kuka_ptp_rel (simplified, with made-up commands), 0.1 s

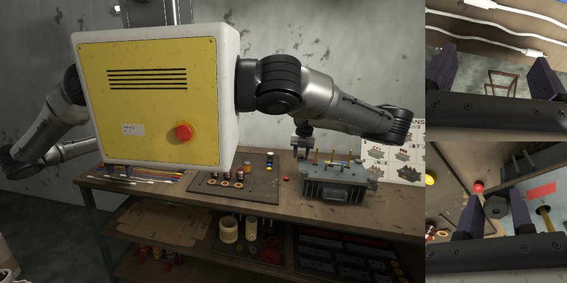R joints 47 60 -64 97 68 -80 -131, 485 -390 127, 0 0 -100, -26 -97 0, 36. L joints -18 54 -3 115 49 -86 21, 311 440 61, 0 0 -100, 0 -100 0, 94. Torso joints 463. Base. Camera -451 -207 573, 90 22 -38, 22 -97 -4

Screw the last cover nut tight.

R: PTP_REL {A1 0.01, A2 -0.01, A3 -0.01, A4 -0.01, A5 -0.02, A6 -0.02, A7 -0.15}
R: GRIP(1.8)
